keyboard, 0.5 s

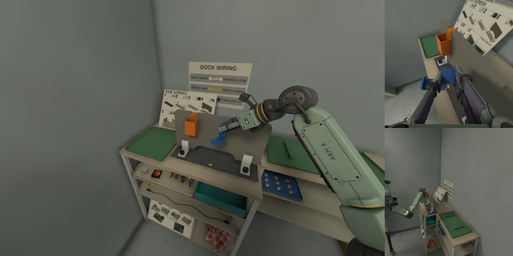R 134 261 450, -54 64 54, 71 1 70, 24. Base. Head 7 30. Camera 1365, 0 51 86, 100 0 0

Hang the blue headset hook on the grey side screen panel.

> d97 r33 w20 q21 x14
